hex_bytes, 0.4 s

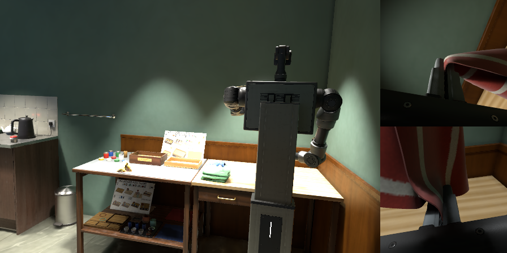R 736 387 2015, 37 12 92, 92 -16 -35, 2. L 706 90 2009, 33 20 92, 0 98 -21, 2. Base. Camera 1423, 0 12 99, 100 -3 0

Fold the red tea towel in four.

90D838858A0668E2FDF7C800800800800800800F7D800800800
